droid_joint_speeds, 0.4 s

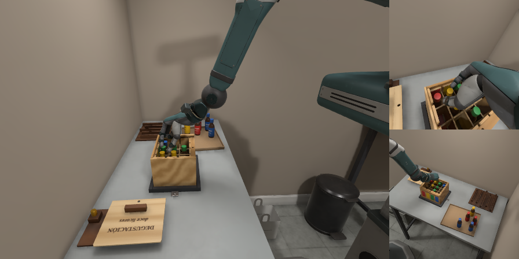R joints -71 60 99 -24 41, 235 608 940, -29 37 -88, 78 63 1, 19, tips 16 21 124, 16 66 126, 7 44 68. Torso joints 810. Base. Camera -320 537 1254, 91 -5 -42, -6 -100 -1

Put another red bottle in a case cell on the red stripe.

[0.37, -0.09, -0.02, 0.21, -0.48, 0.85, -0.003, 0.015, 0.000, -0.002, 0.006, 0.000, 0.000, -0.003, 0.011, 0.000, 0.000, 0.000, 0.000]
